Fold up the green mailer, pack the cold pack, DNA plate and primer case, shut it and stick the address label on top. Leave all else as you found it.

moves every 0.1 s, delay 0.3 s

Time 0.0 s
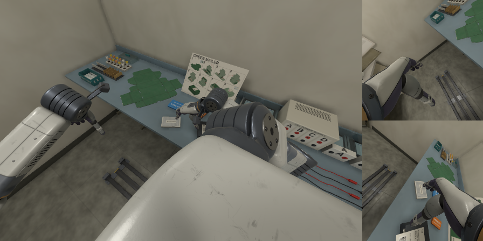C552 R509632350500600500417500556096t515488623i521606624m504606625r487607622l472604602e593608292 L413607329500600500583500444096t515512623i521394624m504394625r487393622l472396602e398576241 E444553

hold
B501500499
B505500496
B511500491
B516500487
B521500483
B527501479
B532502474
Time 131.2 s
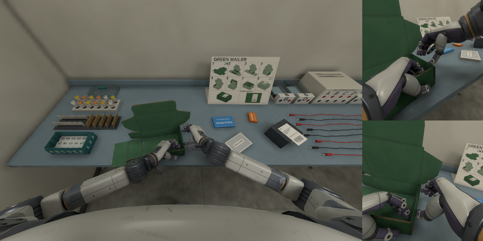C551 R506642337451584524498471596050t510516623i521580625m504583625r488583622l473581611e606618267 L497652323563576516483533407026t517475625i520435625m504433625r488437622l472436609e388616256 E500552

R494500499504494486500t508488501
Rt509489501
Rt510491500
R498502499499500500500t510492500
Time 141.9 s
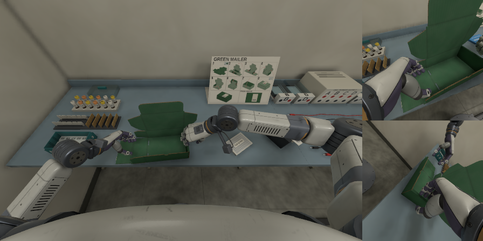C551 R515637327498598518400500490033t515523624i521570625m504571625r487571622l473574609e616578297 L444635323551586499499500400050t515486624i521421625m504421625r488420622l472418609e385612225 E500552

R499505499500501500500
R500508499
R500509500
R500510500
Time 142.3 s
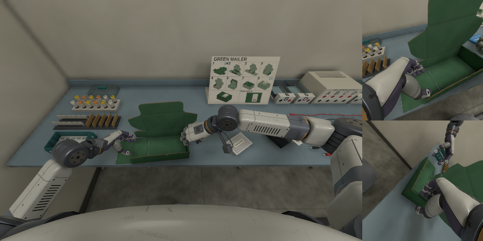C551 R515637327498598518400500490033t515523624i521570625m504571625r487571622l473574609e616578297 L444635323550586499499500400050t515486624i521421625m504421625r488420622l472418609e385613225 E500552

R501513501
R503515501i500503501
R504517501i501505502
R505519502499500497500i501506503
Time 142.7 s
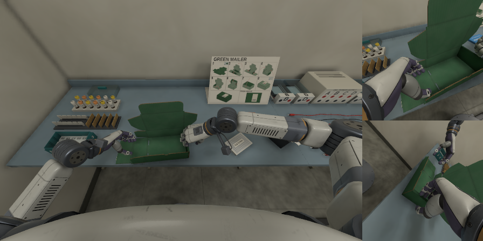C551 R515639327497598518400499491032t515523624i521569624m504571625r487571622l473574609e616579297 L444635323550586500499500400050t515486624i521421625m504421625r488420622l472418609e385613225 E500552

R506520502i501507503
R506520502i501508504
hold
Ri502510504
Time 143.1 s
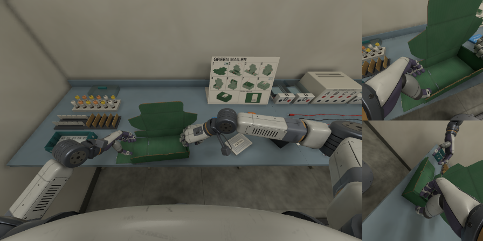C551 R514639327495598518400497491031t515523624i520567623m504571625r487571622l473574609e616580297 L444635323550586500499500400050t515486624i521421625m504421625r488420622l472418609e385613226 E500552

R506519502i502511504
R506511502i502512503
R505502501i502512503
R502494501i503511502
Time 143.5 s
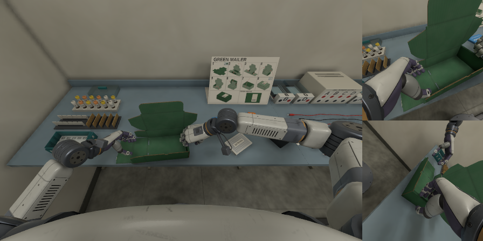C551 R514639327495598518401496491031t515523625i520566624m504571625r487571622l473574609e616580297 L444635323550586500499500400050t515486624i521421625m504421625r488420622l472418609e385613226 E500552

R497487500t500496500i502512501m500504500r500504500l500504500
R486487501502501499500i500502499
R476494501503503499500t500496500i498497498m500504500r500504500l500504500e483501516
R471500502503504500500t500495500i498498498m500505500r500505500l500505500
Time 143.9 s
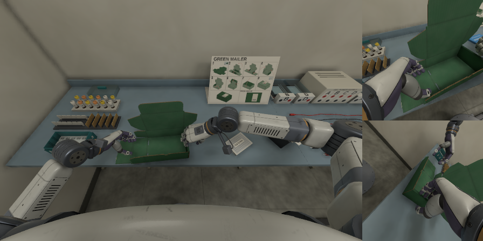C551 R515638326497599517400499491036t515523625i522577627m504571625r487571622l473574609e616579296 L444635322550586499499500400050t515486624i521421625m504421625r488420622l472418609e385613225 E500552

R470502503503504500500t500495500i499501499m500505500r500505500l500505500
R470503502503503500500t500493500i500505500m500506500r500507500l500505500
R471503501502503501500i500504500m500505500l500504500
R476506503499503501500t500493500i500506500m500507500r500507500l500503500
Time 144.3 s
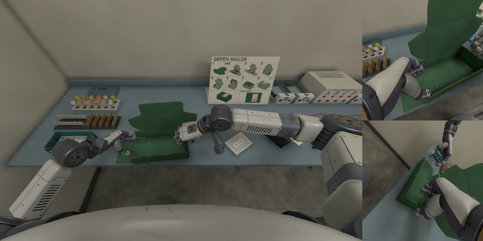C551 R509635327499598519400500494043t515519625i522578626m504575625r487575622l473578609e610579302 L444635323550586499499500400050t515486624i521421625m504421625r488420622l472418609e385613225 E500552

R482511506496502500500m500505500l500505500
R489521509492501500500t500493500i500506500m500506500r500506500l500505500
R496531510491500500500
R500540507493500500500l500503499
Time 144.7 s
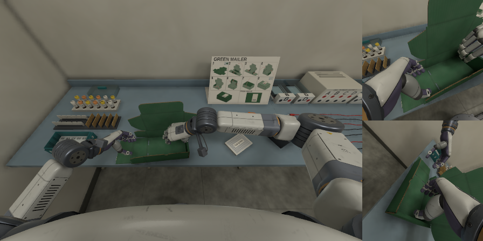C551 R497636328499598522400500498055t515512625i521582626m504582625r487583622l473584609e601584307 L444635323550586499499500400050t515486624i521421625m504421625r488420622l472418609e385613225 E500552

R500540502
R500530499
R500517499e498505498
R500510500
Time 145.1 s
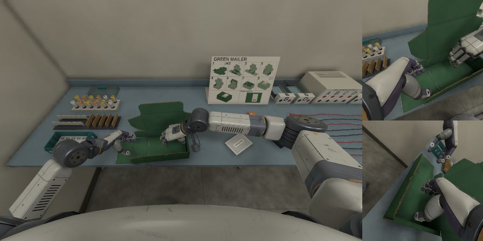C551 R493648331500599511400500500069t514504625i521589626m504589625r487589622l473590609e595589308 L444635322550586499499500400050t515486624i521421625m504421625r488420622l472418609e385613225 E500552

R500507501 L500503500
R501506504500503500500 L500516499
R503506507500506499500i500502500 L500531498
R503506509500507499500 L500539498
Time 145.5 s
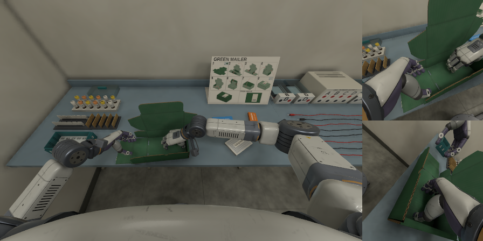C551 R493657331500599510400500500070t514504625i521589626m504589625r487589622l473590609e594592307 L444635323550586499499500400050t515486624i521421625m504421625r488420622l472418609e385613225 E500552

R504506510500507499500i499501500 L500537498
R504506508t499501500 L500524499
Rt497501500 Lt499500500
Ri499499500
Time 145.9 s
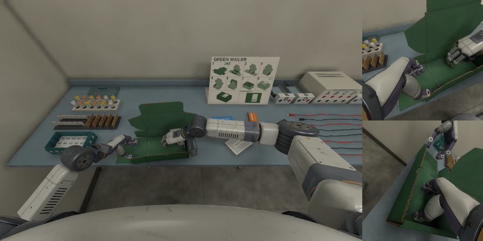C551 R493657333500599510400499506070t516504625i522590625m504589625r487589622l473591609e594593307 L444646322550586499499500400050t515486624i521421625m504421625r488420622l472418609e388614222 E500552

Ri499498500
Rt496500499
Rt495500499i499497500
Lt500501500
Rt497501500 L500500502
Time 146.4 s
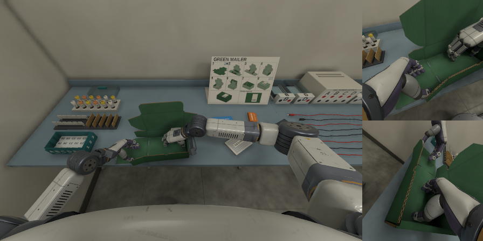C551 R493657334501599510400500509071t517504625i521591625m504589625r487589622l473591609e594593307 L444651321550586499499500400049t515485624i521421625m504421625r488420622l472418609e390615220 E500552

Ri499496500
Ri499496501
Rt498501501
hold
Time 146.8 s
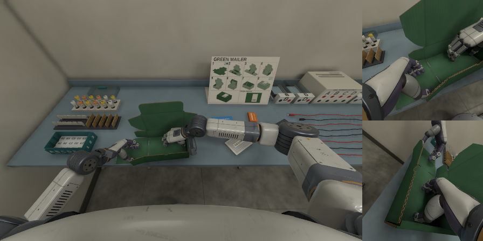C551 R493657334500599510400499509071t514504624i521591625m504589625r487589622l473591609e594594306 L444651322550586499499500400049t515485624i521421625m504421625r488420622l472418609e390615221 E500552

R502505502500501499500t500501501i499496501
L500493502498498500500t501502500
Rt501500500i500499500 L501479504495494500500
R503506502t502505500i500499500m500499500 L505469504492492500500
Rt502510500i500496500m500497500 L510468501490493500500t500501500
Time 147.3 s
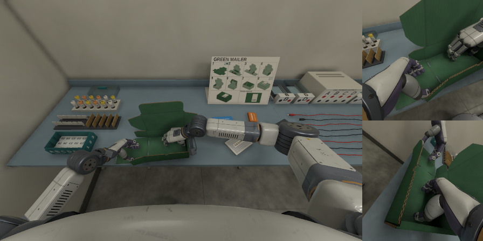C551 R493657335500599510400499510070t513504625i520589626m504589625r487589622l473591609e594594306 L444651322550586499499500400050t515485624i521421625m504421625r488420622l472418609e390615221 E500552

Rt502514500i500493500m500496500 L517476496491496500500t500499500
Rt502512500i500493500m500498500 L524486491492498499500t500499500
Rt501508500i500495500 L528498487493500499500
Rt501503500i500497500m500502500 L528507486495500499500
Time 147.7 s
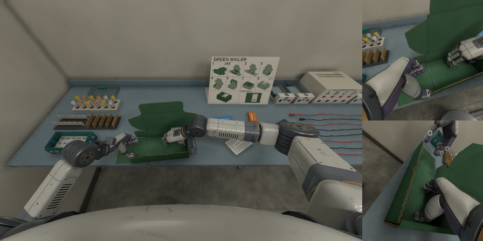C551 R493657335500599511400499510068t514506625i521590626m504587625r487589622l473591609e594594306 L447639322551586495509489401051t515487624i521421625m504421625r488420622l472418609e390617227 E500552

Rt501500500i500499500 L524517491497500500500
Rt501499500m500502500 L517526497
Rt501498500 L510525504
R502505500t501497500i500501500m500501500 L503515509
